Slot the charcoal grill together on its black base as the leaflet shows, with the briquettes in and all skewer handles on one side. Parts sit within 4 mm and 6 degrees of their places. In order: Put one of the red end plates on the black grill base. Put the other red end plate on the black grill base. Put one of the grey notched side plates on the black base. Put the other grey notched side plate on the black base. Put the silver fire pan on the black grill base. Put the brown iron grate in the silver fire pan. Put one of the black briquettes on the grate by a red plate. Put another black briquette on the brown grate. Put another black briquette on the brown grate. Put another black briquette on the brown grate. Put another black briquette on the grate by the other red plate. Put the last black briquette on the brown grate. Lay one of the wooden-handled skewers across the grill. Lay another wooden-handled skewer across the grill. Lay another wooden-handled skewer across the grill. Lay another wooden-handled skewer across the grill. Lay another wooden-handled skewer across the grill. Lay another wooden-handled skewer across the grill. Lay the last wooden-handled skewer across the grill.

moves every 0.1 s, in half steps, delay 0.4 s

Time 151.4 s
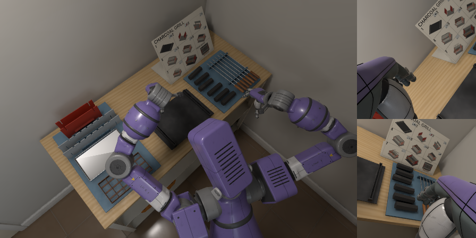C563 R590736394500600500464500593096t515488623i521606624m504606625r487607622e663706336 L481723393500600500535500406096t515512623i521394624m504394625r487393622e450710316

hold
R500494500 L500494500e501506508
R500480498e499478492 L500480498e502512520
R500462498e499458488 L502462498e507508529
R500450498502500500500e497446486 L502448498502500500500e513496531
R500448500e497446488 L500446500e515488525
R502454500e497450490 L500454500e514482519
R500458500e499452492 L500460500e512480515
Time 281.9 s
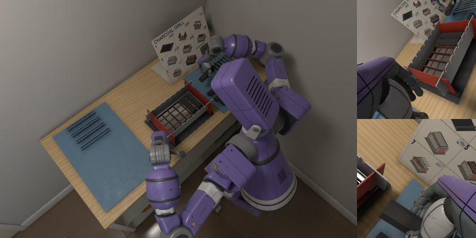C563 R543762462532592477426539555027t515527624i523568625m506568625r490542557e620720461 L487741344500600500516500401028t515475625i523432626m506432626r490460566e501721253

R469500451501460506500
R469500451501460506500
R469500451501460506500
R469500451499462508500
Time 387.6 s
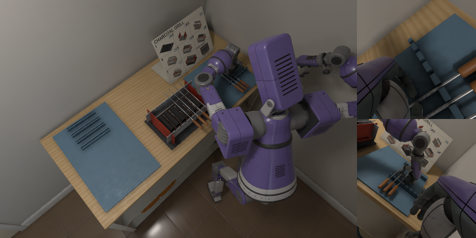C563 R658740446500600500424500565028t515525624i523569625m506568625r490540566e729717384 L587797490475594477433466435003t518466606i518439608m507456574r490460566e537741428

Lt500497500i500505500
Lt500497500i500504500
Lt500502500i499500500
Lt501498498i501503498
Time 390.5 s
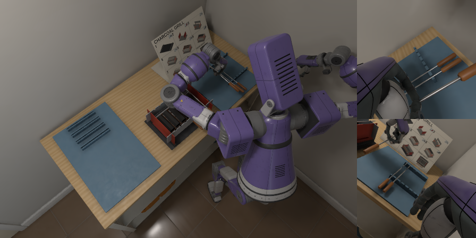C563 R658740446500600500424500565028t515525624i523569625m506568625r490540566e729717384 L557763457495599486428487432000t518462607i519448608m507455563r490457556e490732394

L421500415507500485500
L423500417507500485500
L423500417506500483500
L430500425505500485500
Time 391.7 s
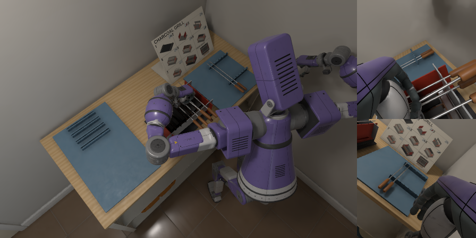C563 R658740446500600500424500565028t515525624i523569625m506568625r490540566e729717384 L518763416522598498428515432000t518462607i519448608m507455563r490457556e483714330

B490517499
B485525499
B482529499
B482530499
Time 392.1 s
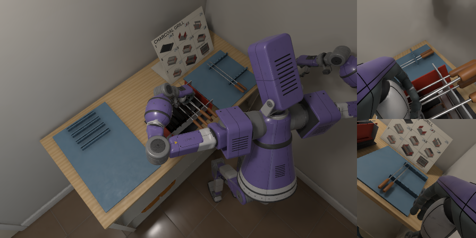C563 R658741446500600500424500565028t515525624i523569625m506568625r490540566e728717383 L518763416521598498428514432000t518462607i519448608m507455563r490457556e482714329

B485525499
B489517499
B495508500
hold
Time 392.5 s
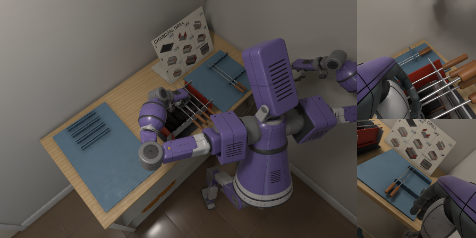C563 R649740437500600500424500565028t515525624i523569625m506568625r490540566e718717374 L509763407521598498428514432000t518462607i519448608m507455563r490457556e473714320

L502500502
hold
hold
L500500498
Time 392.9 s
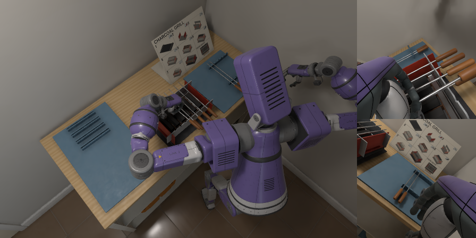C563 R644740431500600500424500565028t515525624i523569625m506568625r490540566e714717370 L504763401522598498428515432000t518462607i519448608m507455563r490457556e469714316

hold
hold
L500520502500506502500
L500540502498512502500
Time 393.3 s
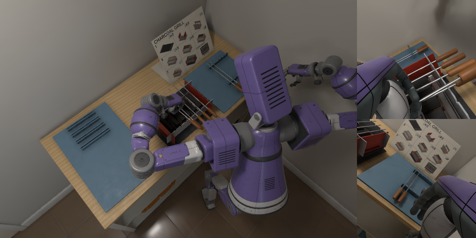C563 R644740432500600500424500565028t515525624i523569625m506568625r490540566e715717370 L504763402522598498428514432000t518462607i519448608m507455563r490457556e469714316

L500548502498510502500
L500542500
L500530500
L500522498
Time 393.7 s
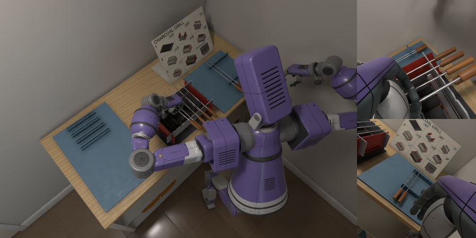C563 R644740432500600500424500565028t515525624i523569625m506568625r490540566e715717370 L505767402521598496425514435000t518462607i519448608m507455563r490457556e468716318

L500512500
hold
L500500500
hold
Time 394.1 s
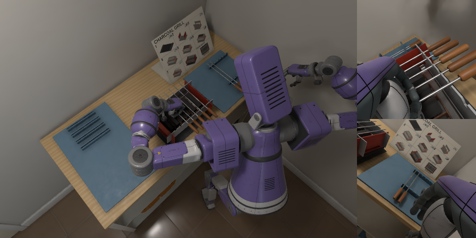C563 R644740432500600500424500565028t515525624i523569625m506568625r490540566e715717370 L504774402520598496424513437000t518462607i519448608m507455563r490457556e468717320

Lt501491495i502509495r500500499
Lt500497498i500503498r500500499
L500498500t500501500i500499500r500500501
Lt500502500r500500501
Lt500502500i500498500
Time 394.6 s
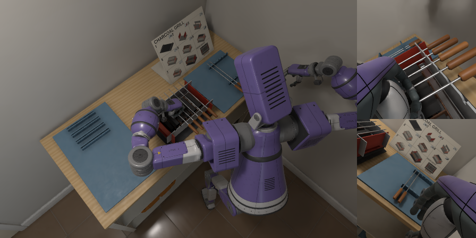C563 R644740432500600500424500565028t515525624i523569625m506568625r490540566e715717370 L504774402520598496424513437000t518462607i519448608m507455563r490457556e468717320

L500498500t500503500i500497500
L500494500t500506501i499491500m500501504r500501503
L502478502t500507500i499490500m500500506r500501505
L507462509t500504500m500500506r500501505
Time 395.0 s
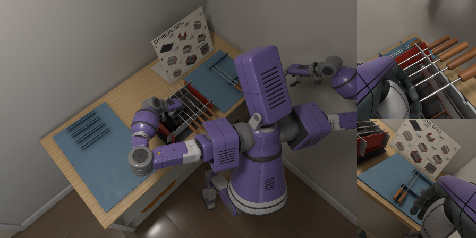C563 R644740432500600500424500565028t515525624i523569625m506568625r490540566e715717370 L504774402520598496424513436000t518464607i519447608m507455563r490457557e468717320

L529460533498500504500m499500506r500501505
L556472559497500510500m499501505r500501504
L574486579495500513500m500501504r500501503
L579498587495498513500r500501502
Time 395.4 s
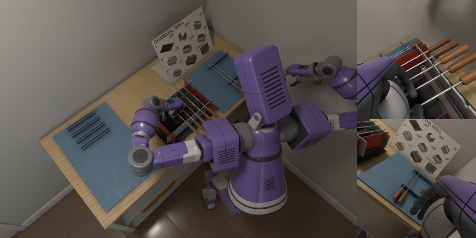C563 R644740432500600500424500565028t515525624i523569625m506568625r490540566e715717370 L505770403520598496424513436009t518470607i518437608m507455568r490458561e468716320

L579504587495498513500m500500501e501552635
L579508585495498515500
L581510586495498515500
L581512586495496515500
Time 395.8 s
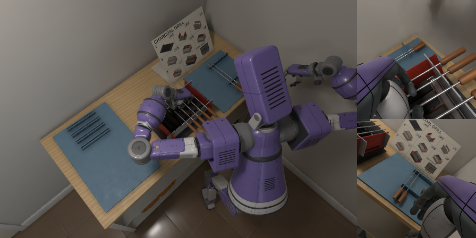C563 R644740432500600500424500565028t515525624i523569625m506568625r490540566e715717370 L518766417512599493423505436009t518470607i518436608m506456574r490460565e465726339

L579512585495496513500
L579512585495498513500e561506625
L581512584495500513500e570496618
L579510585495498515500
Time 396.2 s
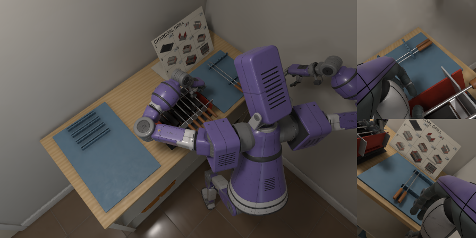C563 R644741432501600500424500565028t515525624i523569625m506568625r490540566e715717370 L534768434502599489424494435009t518470607i518436608m506456574r490460566e471734368

L579510585495498515500
L577512583495498513500
L577514583495498513500
L579516585495498513500
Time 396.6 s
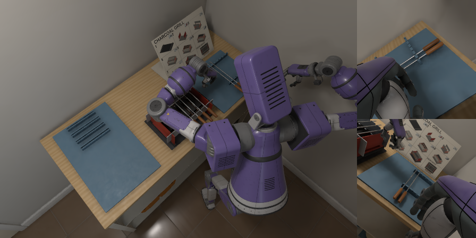C563 R644740432501600500424500565028t515525624i523569625m506568625r490540566e715717370 L551770452493599485426484434009t518470607i518436608m506456574r490460566e486734392

L579522585495498513500
L572534579495500513500
L563552570497500510500e626492538
L552568557497500508500e621494524
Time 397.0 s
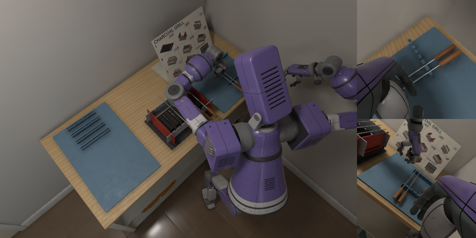C563 R644740432501600500424500565028t515525624i523569625m506568625r490540566e715717370 L567773469483597480429474434009t518470607i518436608m506456574r490460566e508732410

L530568537e583506510
L512554517502500502500
L501534506
hold
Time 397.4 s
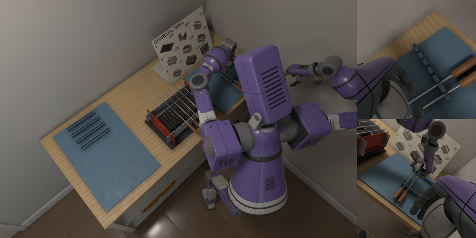C563 R644741432501600500424500565028t515525624i523569625m506568625r490540566e715717370 L581783483476594476432466435009t518470607i518436608m506456574r490460566e536730418

hold
hold
L498514500
L498530500
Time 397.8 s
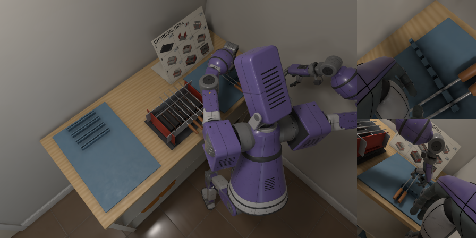C563 R644740432500600500424500565028t515525624i523569625m506568625r490540566e715717370 L582790485475594476432465435009t518470607i518436608m506456574r490460566e541732418

L500538500
L502534500
L500520500
hold
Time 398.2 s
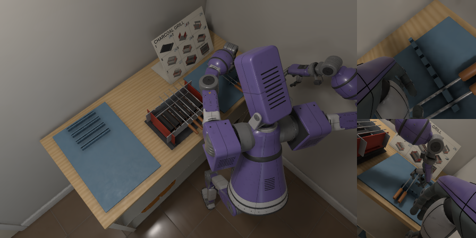C563 R644740432500600500424500565028t515525624i523569625m506568625r490540566e715717370 L582793485475594477432466435009t518470607i518436608m506456574r490460566e541734418

hold
hold
Lt500495500i500506500
hold
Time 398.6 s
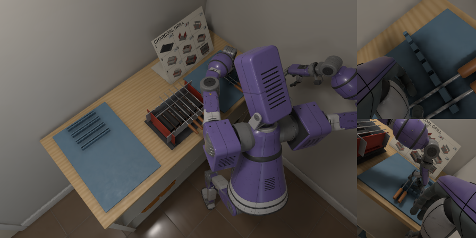C563 R644740432500600500424500565028t515525624i523569625m506568625r490540566e715717370 L582797485475594477432466435009t518470607i518436608m506456574r490460566e543736418

Li501506500
Li501506499
Li501506499
Lt500498500i501506500
Lt500497500i500504500
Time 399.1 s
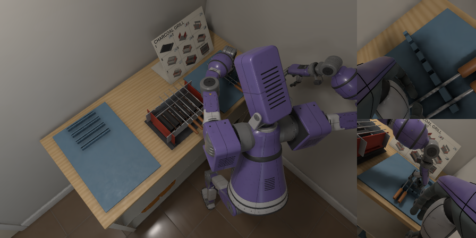C563 R644740432500600500424500565028t515525624i523569625m506568625r490540566e715717370 L582797485475594477432466435002t518466607i518441609m506456574r490460566e542736418

Lt500496500
Lt500499498i500502498
L500502500t500498497i501504497m500500498r500500498
Lt500496497i501505497m500500497
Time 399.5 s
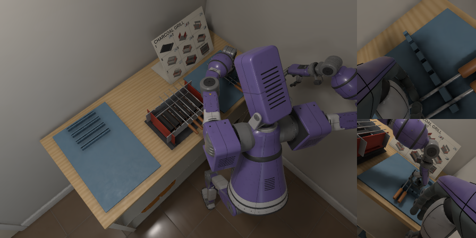C563 R644740432500600500424500565028t515525624i523569625m506568625r490540566e715717370 L582797485475594477432466435000t518464607i519448608m506456574r490460566e542736418

Lm500500497r500500497
Lt501495499i501505498m500500497
L500490500t500495498i501506497m500500497r500499498
L500472500t500494497i501507496r500499498
L498444498t501493497m500500498r500499498
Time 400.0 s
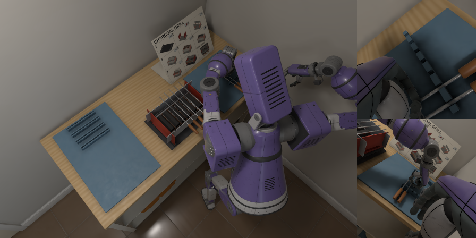C563 R644740432500600500424500565028t515525624i523569625m506568625r490540566e715717370 L582797485475594477432466435000t518463606i519449608m506456571r490460564e543736418

L498418496i502508495m500500498r500499498
L491400491t501492496i502509494r500499498e466446503
L482396480498498498500e452440501
L466410463t501491495i502510493m500499498r500500498e429452493
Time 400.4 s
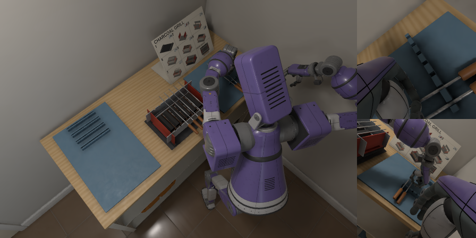C563 R644741432500600500424500565028t515525624i523569625m506568625r490540566e715717370 L582792485475594476432466435000t518463606i519449608m506456568r490459561e541734418

L450424447496500498500e410464483
L435446434496500498500t501489494i502511492m500499498r500499498
L428468425496498496500
L424484419496498496500
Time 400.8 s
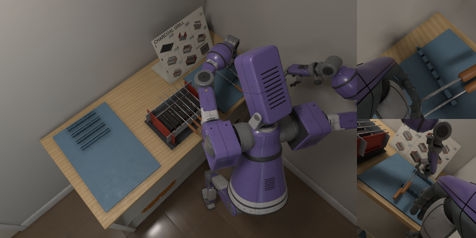C563 R644741432500600500424500565028t515525624i523569625m506568625r490540566e715717370 L579772481476594476433466434000t518463606i519449608m506456566r490458559e531723418

L424496419496500496500i502512492m500500498r500500499
L424500419496500496500
L426502419494498497500e415504436
L424500419
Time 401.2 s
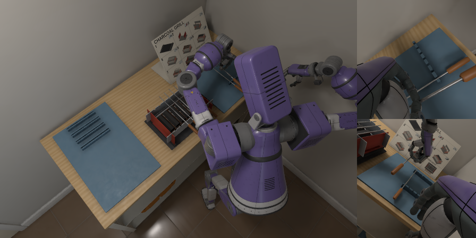C563 R644740432500600500424500565028t515525624i523569625m506568625r490540566e715717370 L564764466477594474433466435000t518463606i520449608m506455564r490457557e508721411

L424500419496500498500
L424502421494500497500
L424502421
L422502419496498498500
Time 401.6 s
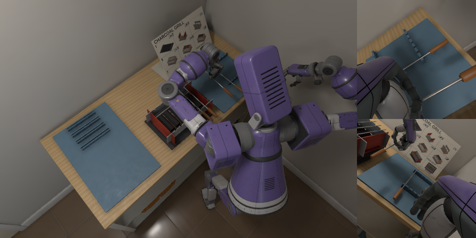C563 R644740432500600500424500565028t515525624i523569625m506568625r490540566e715717370 L548763450479594472432466435000t518463606i519449608m506455563r490457556e489722397

L424500419496498498500
L423500417494498497500e453494396
L426500421
L424500421496500498500
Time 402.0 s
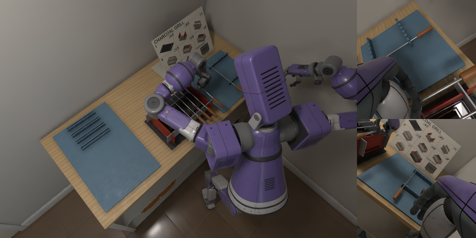C563 R644740432500600500424500565028t515525624i523569625m506568625r490540566e715717370 L532764433481593470432465435000t518463606i519449608m506455563r490457556e475724380

L424500421496500498500
L426500421496500496500
L426500421496498496500
L424502421496498498500
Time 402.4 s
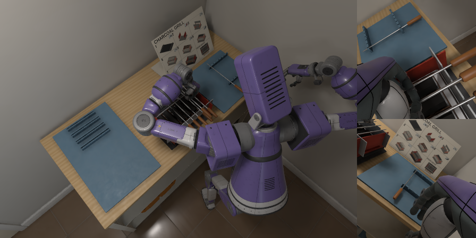C563 R644740432500600500424500565028t515525624i523569625m506568625r490540566e715717370 L516764416483593468432465436000t518463606i519449608m506455563r490457556e467723357

L428508425496500498500
L442512438496500498500
L455518452
L475516472
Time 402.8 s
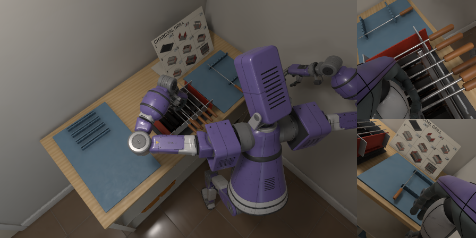C563 R644740432500600500424500565028t515525624i523569625m506568625r490540566e715717370 L500764400485593465432465436000t518463606i519449608m506455563r490457556e465721334

L489508489
hold
hold
hold
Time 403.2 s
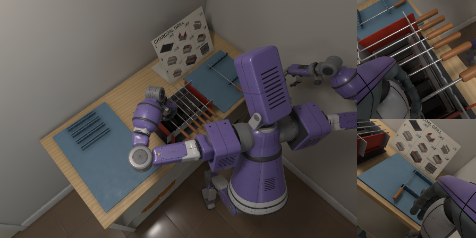C563 R644740432500600500424500565028t515525624i523569625m506568625r490540566e715717370 L490767389486592464432464436000t518463606i519449608m506455563r490457556e467719321

L502512502498502498500
L504526504498506498500
L502530504
L500526500
L500522500
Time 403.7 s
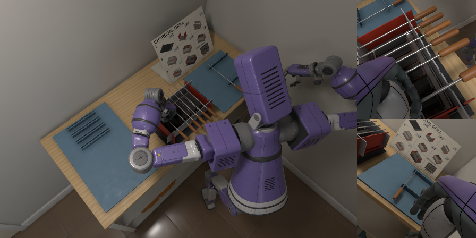C563 R644740432500600500424500565028t515525624i523569625m506568625r490540566e715717370 L490767389486592464432464437000t518463606i519449608m506455563r490457556e467719322

L500516500
L500508500
L500504500i503512490
hold
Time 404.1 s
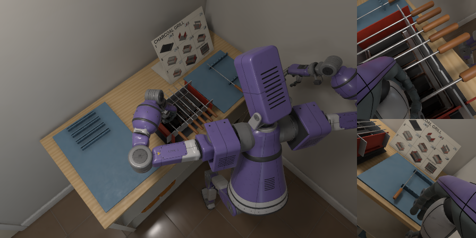C563 R644740432500600500424500565028t515525624i523569625m506568625r490540566e715717370 L491773389485592463430464439000t518463606i519449608m506455563r490457556e467720322

hold
L500498500t501491496i502509493
Lt500497499i501503498
L500498500t500501500i500499500
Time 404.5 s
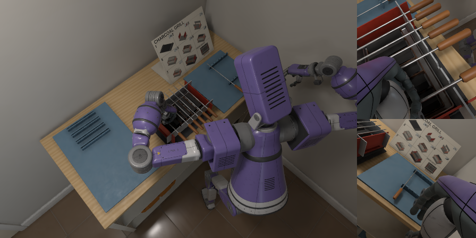C563 R644740432500600500424500565028t515525624i523569625m506568625r490540566e715717370 L491775389485592463430464439000t518463606i519449608m506455563r490457556e467720322

L500498500t500502500
Lt500503500i499498500
L500494500t500503500i499497500
L502478502t500507500i499490500m500500502r500501504
L507462507t500507501i499489500m500501507r500502506
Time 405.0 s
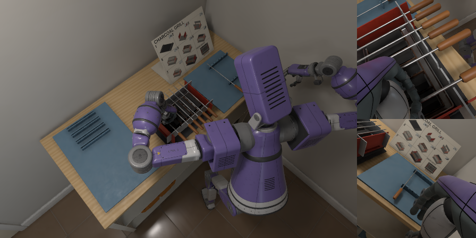C563 R644740432500600500424500565028t515525624i523569625m506568625r490540566e715717370 L491774389485592463430464439000t518464607i519448609m506455563r490457556e467720322

L527458529502502500500t500504500i499492499m500500506r500502507
L550462555502502502500t500499500m500500506r500501505
L567476572502500502500m500500505r500500504
L574488579502500502500m500500502r500500502e490510601
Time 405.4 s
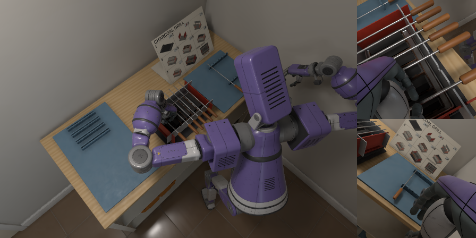C563 R644740432500600500424500565028t515525624i523569625m506568625r490540566e715717370 L491770390485592463430464439008t518470607i518440608m506456565r490459560e467720323

L576496579504500502500m500500502
L574498579504500504500m500500502
L574502579504500504500m500500502
L577502583m500500501
